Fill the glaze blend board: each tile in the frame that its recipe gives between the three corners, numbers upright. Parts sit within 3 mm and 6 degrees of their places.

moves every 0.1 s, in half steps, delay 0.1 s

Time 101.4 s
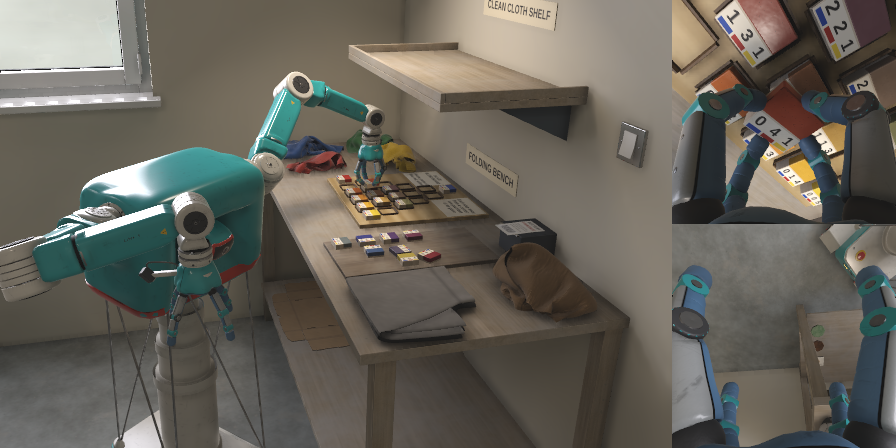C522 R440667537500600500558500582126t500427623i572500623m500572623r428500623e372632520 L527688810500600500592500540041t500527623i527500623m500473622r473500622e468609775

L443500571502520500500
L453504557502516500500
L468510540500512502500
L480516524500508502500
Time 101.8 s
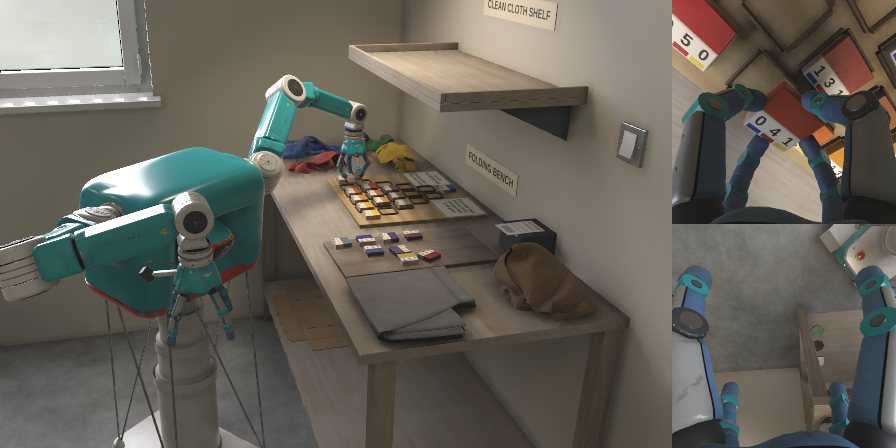C522 R440667537500600500558500582126t500427623i572500623m500572623r428500623e372631520 L516689823500600500596500528041t500527623i527500623m500473622r473500622e464612778

L492518512
L496514504
L498508502
hold
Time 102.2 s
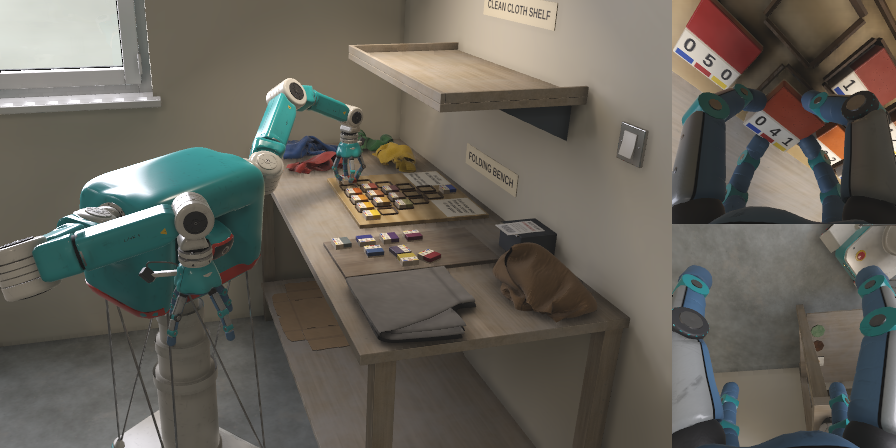C522 R440667537500600500558500582126t500427623i572500623m500572623r428500623e372631520 L513693827499600500597501524041t500527623i527500623m500473622r473500622e465615779

hold
L500496500
hold
L502502500
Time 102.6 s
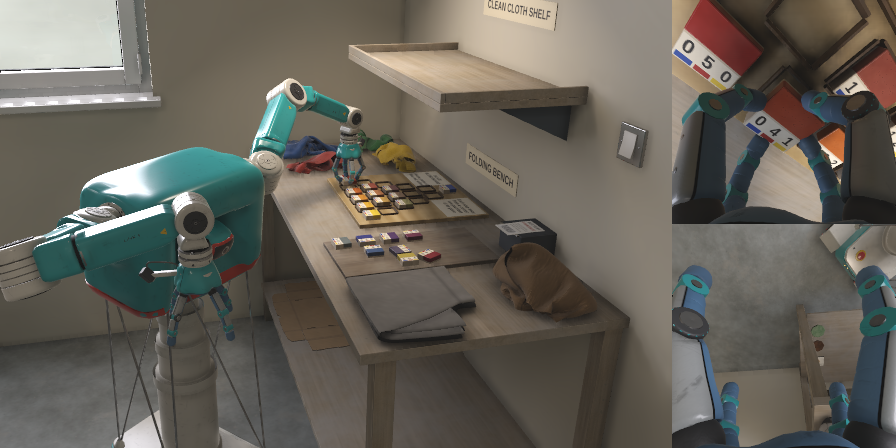C522 R440667537500600500558500582126t500427623i572500623m500572623r428500623e372631520 L513693827499600500597501524041t500527623i527500623m500473622r473500622e465615779

L502508500
L502512500500500498500
L500512500
L500510500
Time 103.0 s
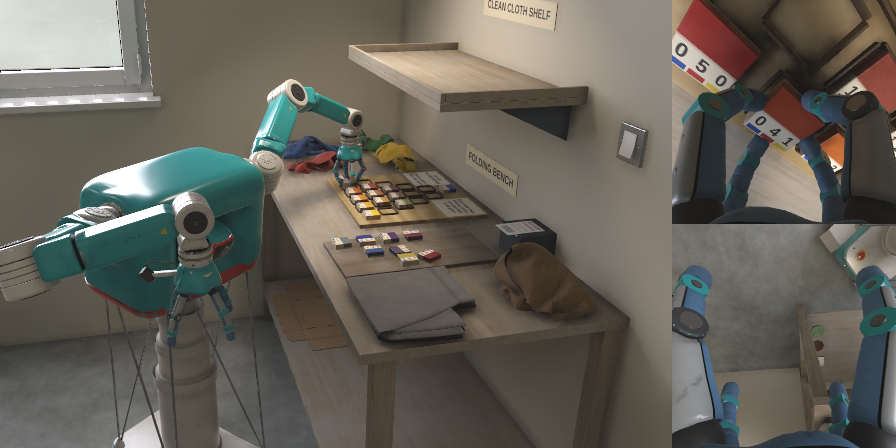C522 R440667537500600500558500582126t500427623i572500623m500572623r428500623e372631520 L513695827500600500597500524041t500527623i527500623m500473622r473500622e466615779

L500506500
hold
hold
L500502500t500495498i493500498m500507498r507500498
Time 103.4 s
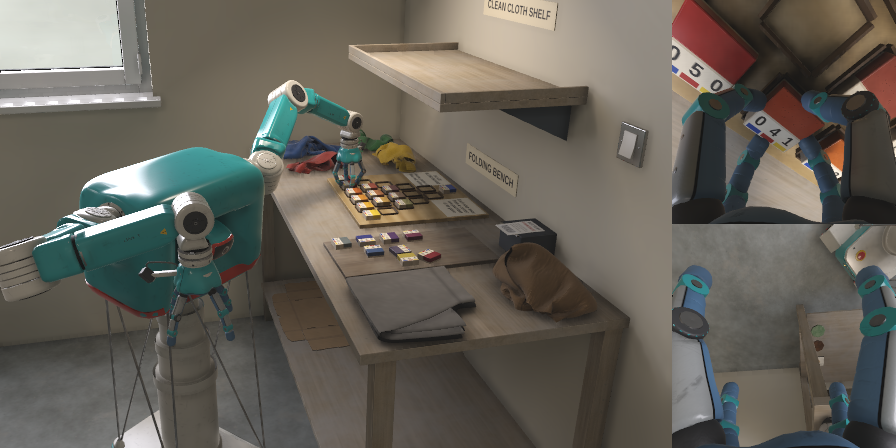C522 R440667536500600500558500582126t500427623i572500623m500572623r428500623e372631520 L513697827500600500597500524041t500527623i527500623m500473622r473500622e466616780

Lt500500499i499500500m500501500r501500500
Lt500502500i501500500m500499500r499500500
L500494500t500503500i503500500m500497500r497500500
L500482500t500503501i504500500m500496500r496500500
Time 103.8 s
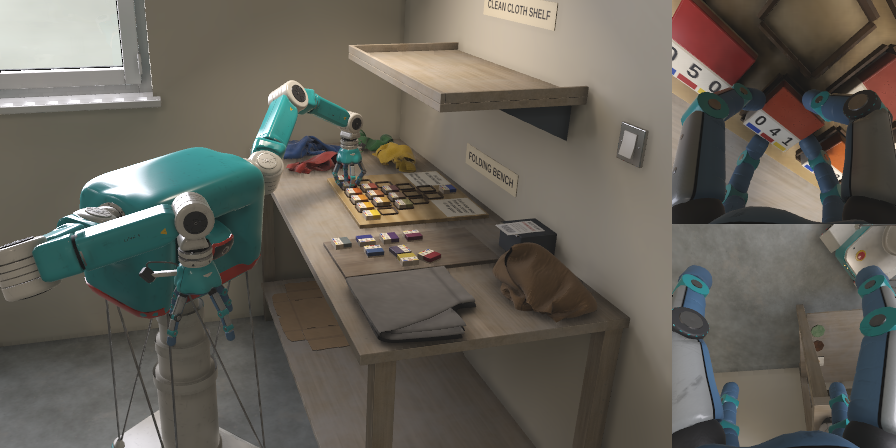C522 R440667537500600500558500582126t500427623i572500623m500572623r428500623e372631520 L513698827500600500597500524044t500529623i529500623m500471623r472500623e466616780

L500470498t500503500
L504464484i503500500
L512466466500498500500t500502500m500498500r498500500
L525474442500494500500
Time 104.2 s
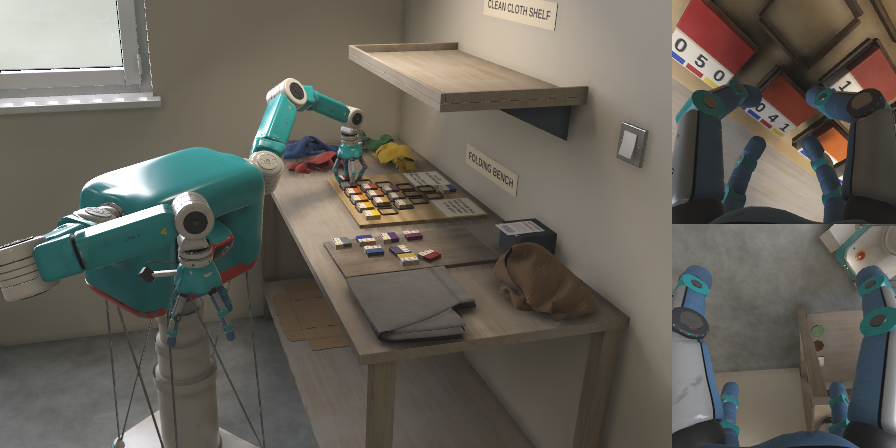C522 R440667537500600500558500582126t500427623i572500623m500572623r428500623e372631520 L514692825500600500597499524051t500532623i532500623m500468623r468500623e465613779

L533482424498490500500i501500500e494474486
L537490410498490500500t500501500e498478486
L539496404500490500500e504478484
L539498402500490500500
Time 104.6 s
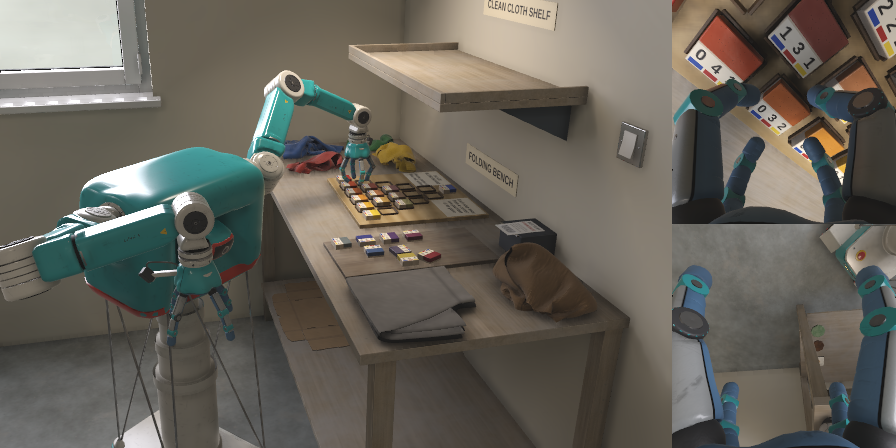C522 R440667537500600500558500582126t500427623i572500623m500572623r428500623e372631520 L521689809500600500595500530053t500533623i533500623m500467623r467500623e463608775

L541498402500490500500
L539498402498490500500
L539498400498490500500
L539496400500490500500
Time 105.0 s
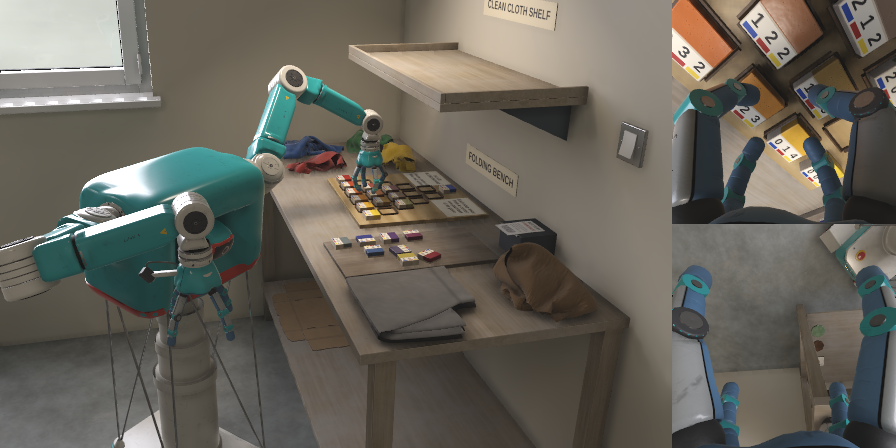C522 R440667537500600500558500582126t500427623i572500623m500572623r428500623e372631520 L530689788500600500593500537054t500534623i533500623m500467623r467500623e467603771

L537496402500490500500
L537498402498488500500e532510496
L537498400498488500500
L537498400498490500500
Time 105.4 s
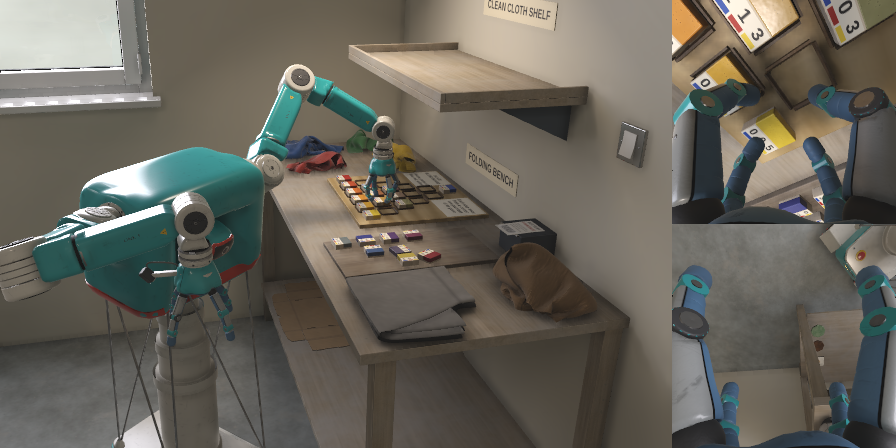C522 R440668536500600500558500582126t500427623i572500623m500572623r428500623e372631520 L539689766500600500590500545054t500534623i533500623m500467623r467500623e474603769

L535498400500490500500
L535498400500490500500
L533498400498490500500
L533496400498488498500
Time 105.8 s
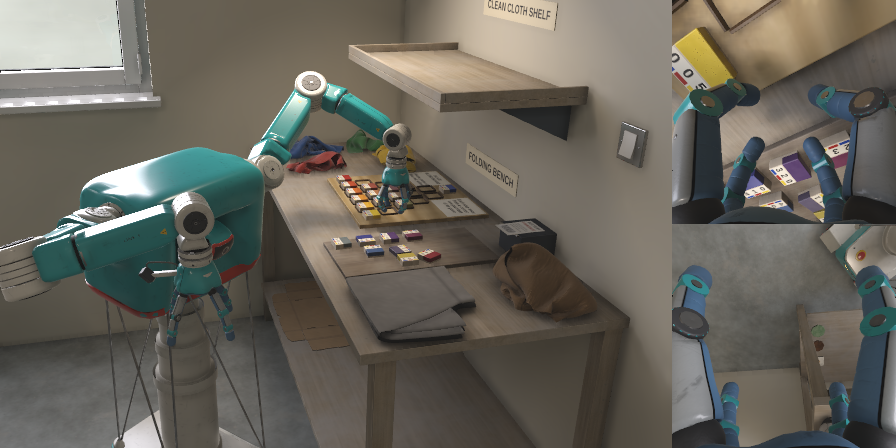C522 R440667536500600500558500582126t500427623i572500623m500572623r428500623e372631520 L547689743500600501586500551054t500534623i533500623m500467623r467500623e485609768

L533496400500488498500
L533498400500490500500
L533498400498490500500e586616477
L533496400498488500500
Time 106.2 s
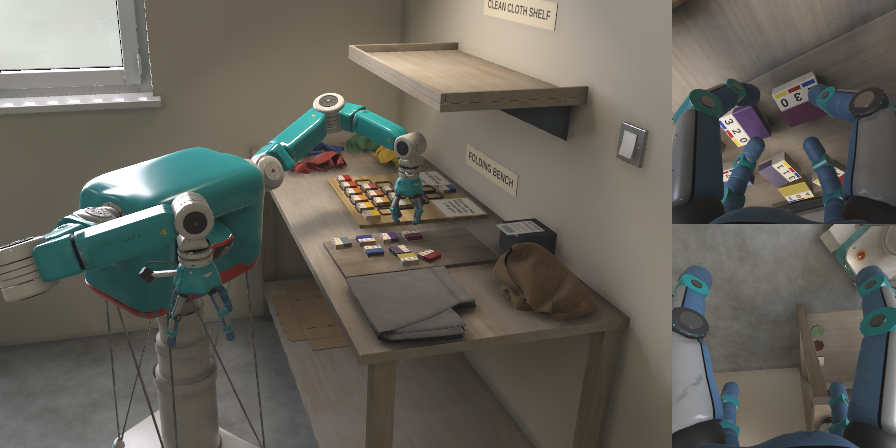C522 R440667536500600500558500582126t500427623i572500623m500572623r428500623e372631520 L555689721500600501582500558054t500534623i533500623m500467623r467500623e500627768

L531496398500490500500
L529500404500490500500
L525502412500492500500
L519504430500494498500
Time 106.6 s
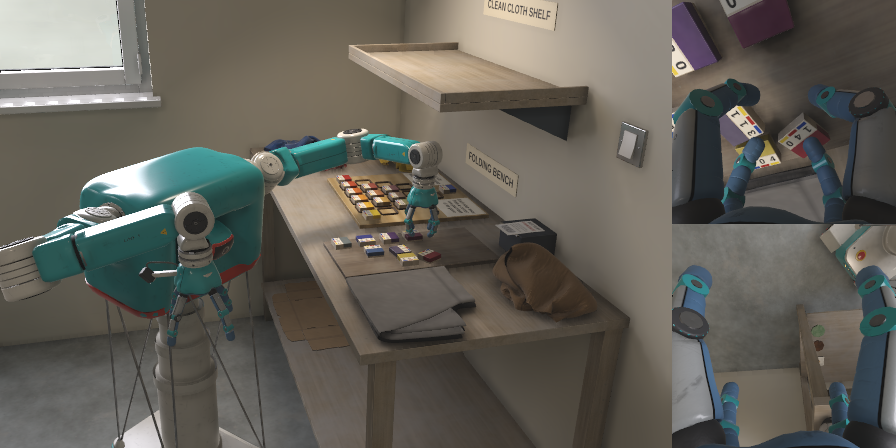C522 R440668536500600500558500582126t500427623i572500623m500572623r428500623e372631520 L563689697499600500576500565054t500534623i533500623m500467623r467500623e520649751

L513508450500496498500
L506510470498496500500
L504510484
L502506494
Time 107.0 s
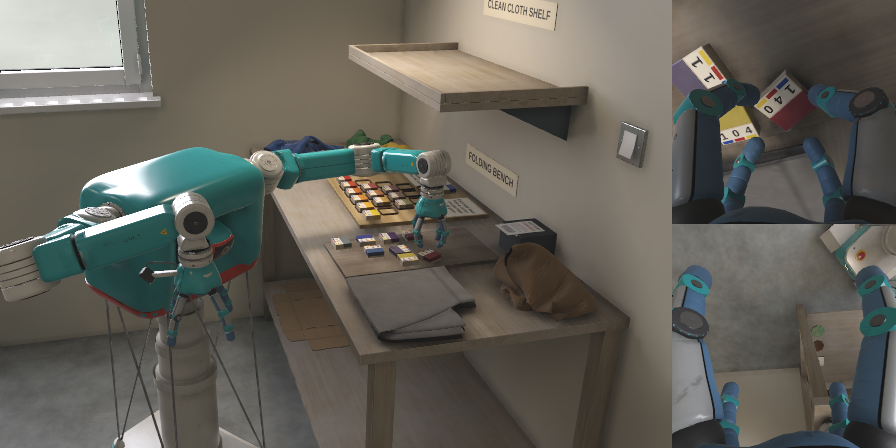C522 R440668536500600500558500582126t500427623i572500623m500572623r428500623e372631520 L566691687500600500574500567054t500534623i533500623m500467623r467500623e524652744

hold
hold
hold
hold
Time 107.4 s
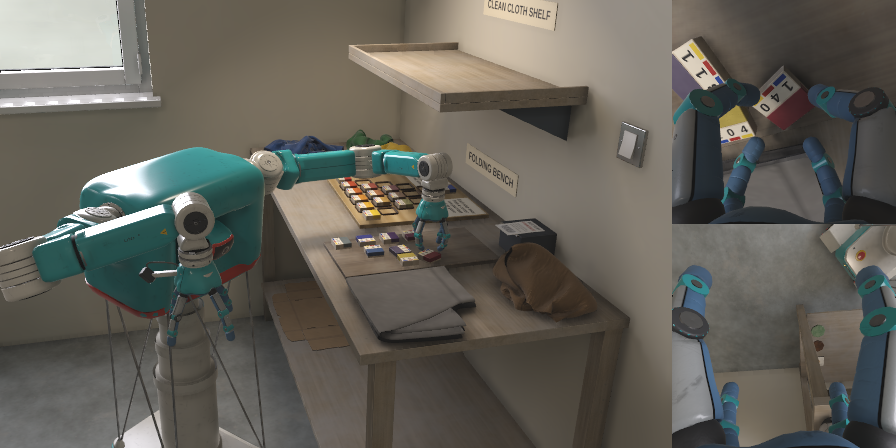C522 R440668536500600500558500582126t500427623i572500623m500572623r428500623e372631520 L566692686500600500574500567054t500534623i533500623m500467623r467500623e524652744

hold
L496496502
hold
L498496502
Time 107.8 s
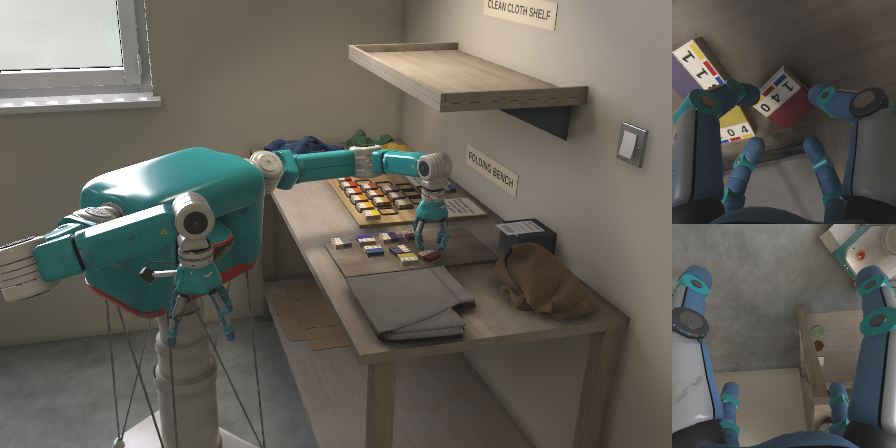C522 R440668536500600500558500582126t500427623i572500623m500572623r428500623e372631520 L566692686500600500574500567054t500534623i533500623m500467623r467500623e524652744

hold
hold
L500510502
L500522502
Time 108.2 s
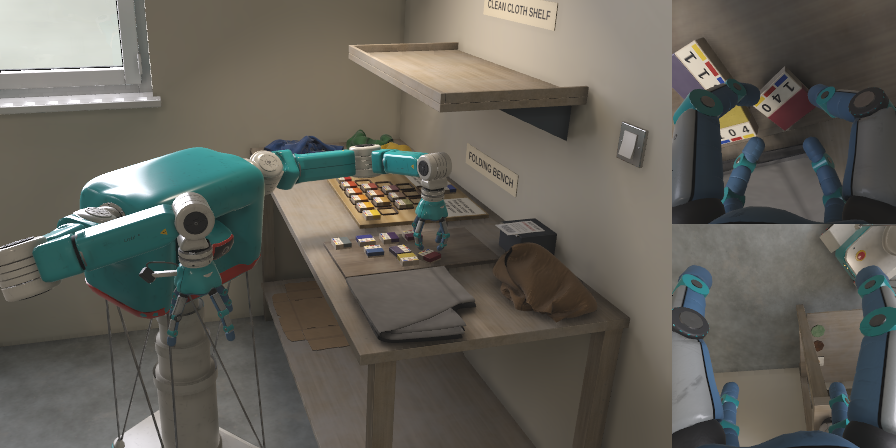C522 R440668536500600500558500582126t500427623i572500623m500572623r428500623e372631520 L566692686500600500574500567054t500534623i533500623m500467623r467500623e524652744

L500528502
L500526500t500496500i496500500m500504500r504500500
L500516500t500490500i495500500m500510500
L500508502t500495500i495500500m500505500r504500500
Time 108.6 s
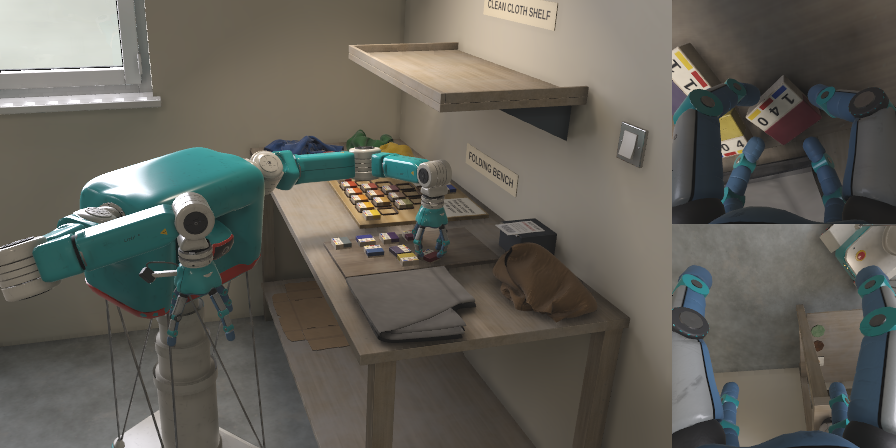C522 R440668536500600500558500582126t500427623i572500623m500572623r428500623e372631520 L566698687500600500574500567053t500533623i533500623m500467623r467500623e524654744

Lt500495500i495500500m500505500r504500500
Lt500501500i495500500m500499500r504500500
Li499500500r504500500
Lt500497499i496500499m500505499r503500499
L498496500t500492498i490500497m500512497r509500497
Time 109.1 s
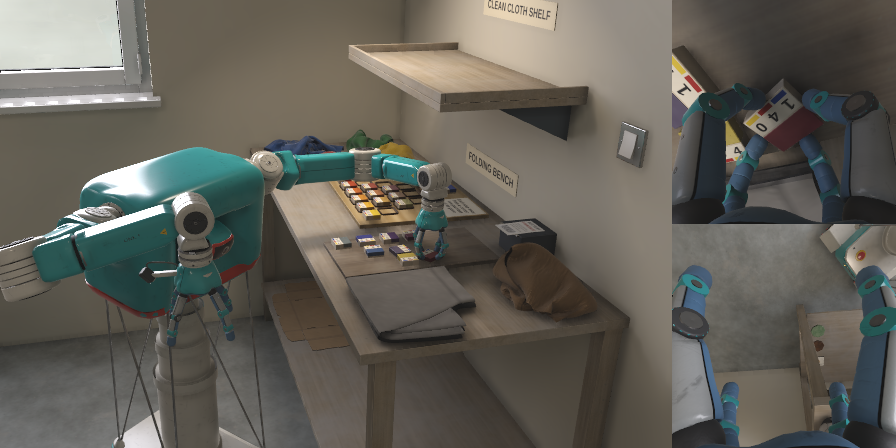C522 R440668536500600500558500582126t500427623i572500623m500572623r428500623e372631520 L566699687500600500574500567045t500529623i529500624m500470623r472500623e524655744

L498482500t500488496i484500494m500517494r514500495
L498464502i484500494r515500494
L496452510
L494452522500496500500
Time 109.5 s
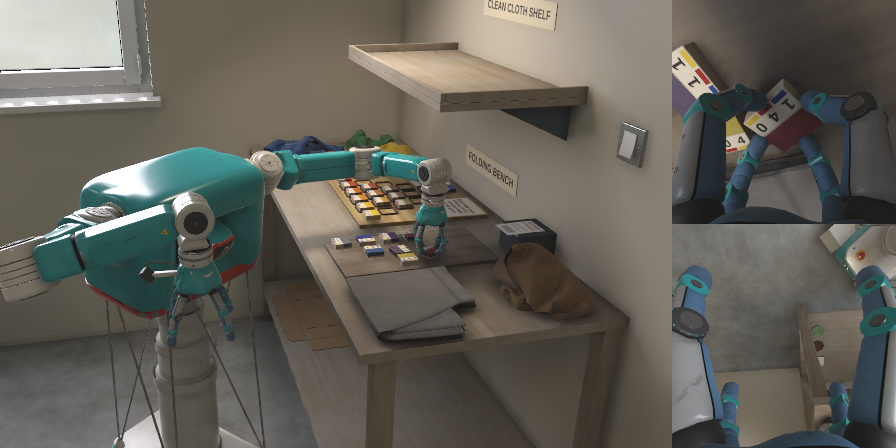C522 R440668536500600500558500582126t500427623i572500623m500572623r428500623e372631520 L566693687500600500574500567041t500527623i527500623m500472623r473500623e523652745

L490464540500492500500r514500495
L483478560500488500500
L477490580500484500500
L475494596500482500500
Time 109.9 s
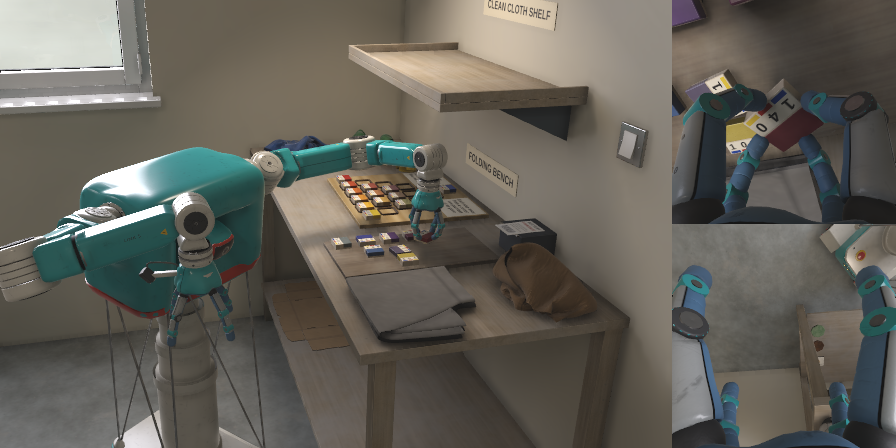C522 R440668536500600500558500582126t500427623i572500623m500572623r428500623e372631520 L563688697500600500569500573041t500527623i527500623m500472623r473500623e520648751

L475496602500480500500
L473498602500480500500
L473498600500480500500
L473496600500480500500
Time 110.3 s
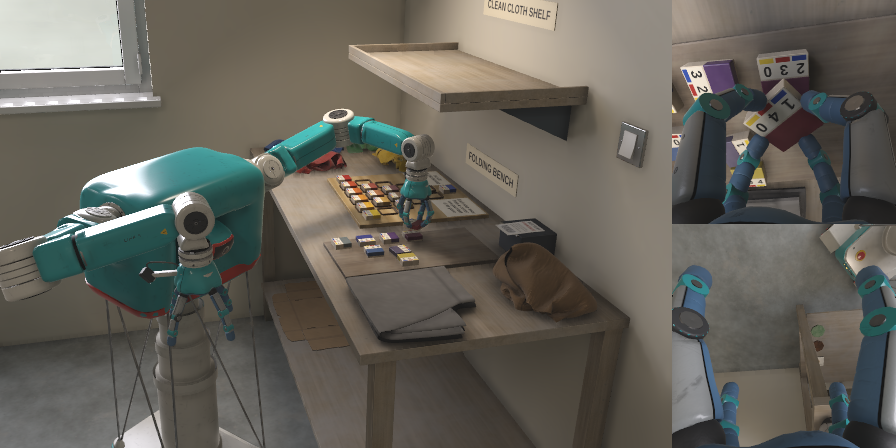C522 R440667537500600500558500582126t500427623i572500623m500572623r428500623e372631520 L558688719500600500557500582041t500527623i527500623m500472623r473500623e505634766

L475496600500480500500
L475496602500480500500e440426495
L475496602500480500500
L475496602500480500500
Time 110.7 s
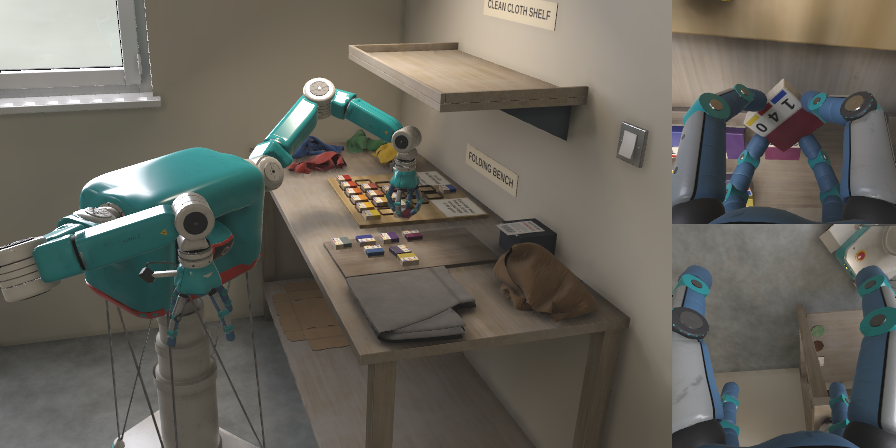C522 R440668536500600500558500582126t500427623i572500623m500572623r428500623e372632520 L552688741500600499544500590041t500527623i527500623m500472623r473500623e490612767

L475496602502480500500
L473498600502480502500
L473498602500480502500
L475498600500480500500
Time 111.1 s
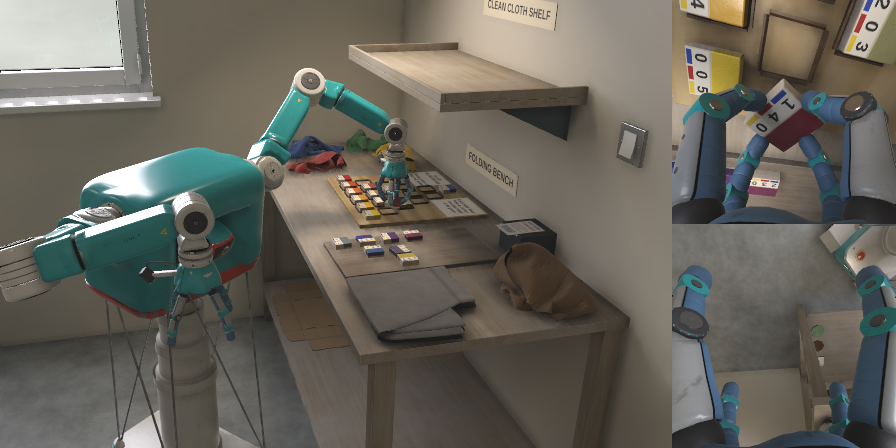C522 R440667536500600500558500582126t500427623i572500623m500572623r428500623e372632520 L546688764500600500529500596041t500527623i527500623m500472623r473500623e481605767

L475496600502480500500
L473498600502480500500
L473498602500480500500
L475498602500480500500
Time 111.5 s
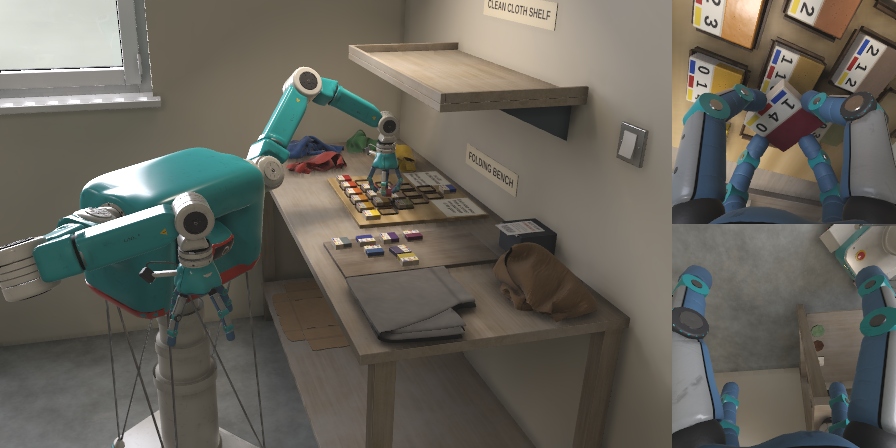C522 R440667536500600500558500582126t500427623i572500623m500572623r428500623e372632520 L540688786500600500514500599041t500527623i527500623m500472623r473500623e477604768

L475498600500480500500
L475498600500480500500
L475498600502480500500
L473498600502480500500
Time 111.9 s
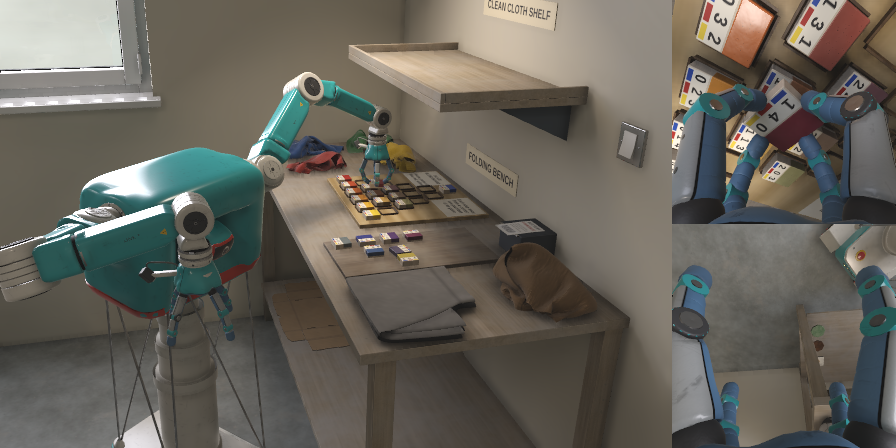C522 R440667536500600500558500582126t500427623i572500623m500572623r428500623e372632520 L535688808500600500498500600041t500527623i527500623m500472623r473500623e478608771

L473498600500480500500
L475500598500480500500
L479502586500482500500
L481504568500486500500
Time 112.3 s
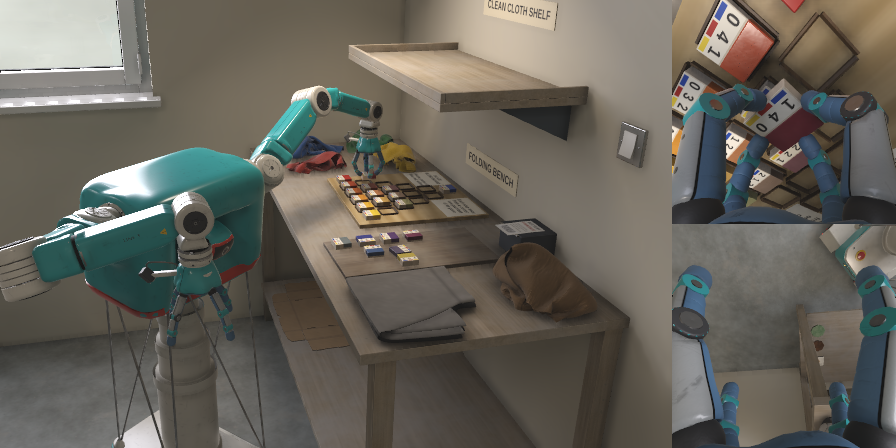C522 R440667537500600500558500582126t500427623i572500623m500572623r428500623e372632520 L529688830500600499483501599041t500527623i527500623m500472623r473500623e484617774

L487508548502490500500
L494514532
L496516518502498500500
L498514508
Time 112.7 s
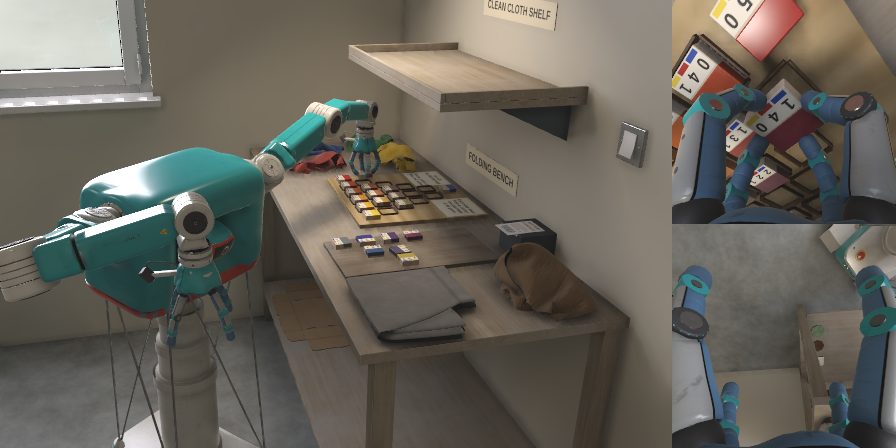C522 R440667537500600500558500582126t500427623i572500623m500572623r428500623e372632520 L527691839500600500478500597041t500527623i527500623m500472623r473500623e492630775

L498508502
L498502502
hold
hold
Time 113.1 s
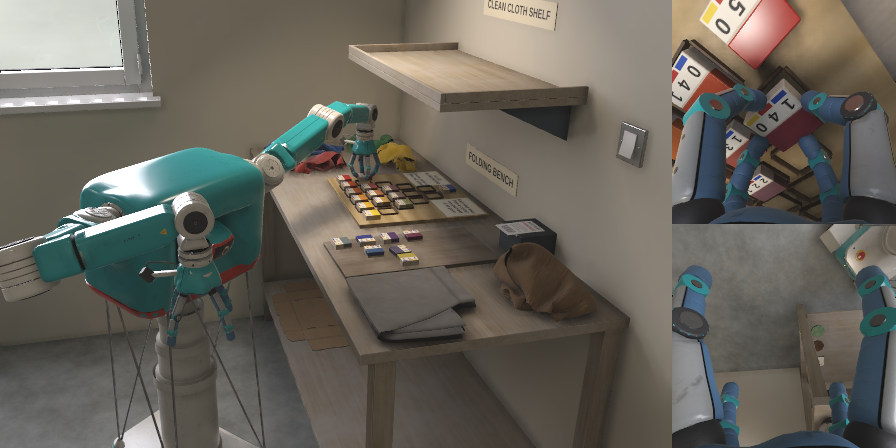C522 R440667537500600500558500582126t500427623i572500623m500572623r428500623e372632520 L527693839500600500477500597041t500527623i527500623m500472623r473500623e494632775

L498502500500498500500
L500508500
L500510500
L498510500
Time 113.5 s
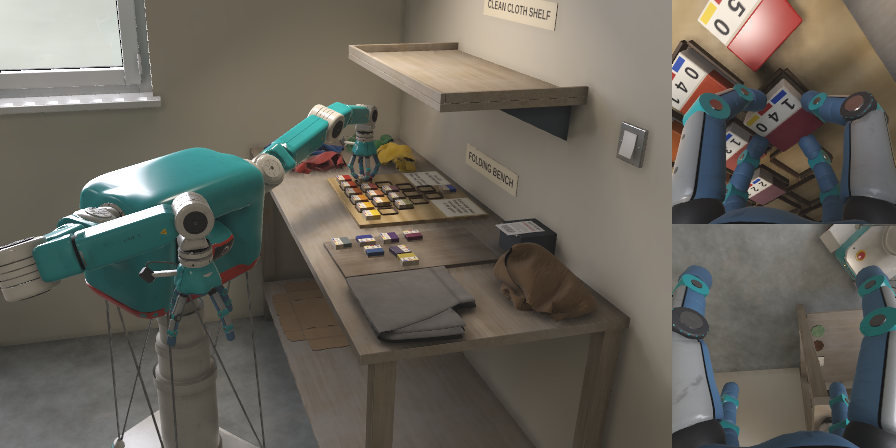C522 R440667537500600500558500582126t500427623i572500623m500572623r428500623e372632520 L527695839500600500476500597041t500527623i527500623m500472623r473500623e494633775

L498508500
L500506500
hold
hold
